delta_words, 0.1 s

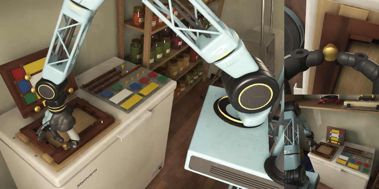R -277 731 667, 0 100 0, -87 1 49, 20, tips 0 -24 158, 30 102 173, 0 19 160, -30 97 175. Base. Camera 1649, 2 58 81, 100 -4 0

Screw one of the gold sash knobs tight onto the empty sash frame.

R right 1 down 1 near 2 cw 30 close 15t500510495i500499500m500487494r500499500 B500500500
